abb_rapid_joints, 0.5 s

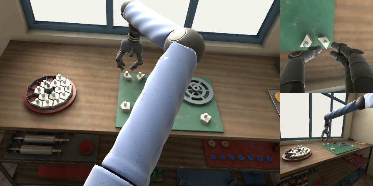R joints 108 23 -125 65 -66 32 43, 983 -228 93, -1 12 -99, -1 99 12, 27, tips 0 -26 176, 15 24 178, -15 24 178. Torso joints 600. Base. Camera -4 -320 986, 67 1 -74, 9 -99 7
MoveAbsJ [108.2,22.9,-125.4,64.9,-66.2,31.9,43.4], vmax, fine, tool0;
g_MoveTo 27.4;
Set_thumb [0.0,-25.7,176.5];
Set_index [15.2,24.5,178.4];
Set_middle [-15.2,23.8,177.9];
Set_torso [600.4];
Set_base [0.0,0.0,0.0];

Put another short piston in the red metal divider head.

MoveAbsJ [107.3,22.9,-126.1,65.6,-64.3,31.0,44.4], vmax, fine, tool0;
g_MoveTo 17.2;
Set_thumb [0.0,-20.7,176.5];
Set_index [15.2,18.5,178.4];
Set_middle [-15.2,18.8,177.9];
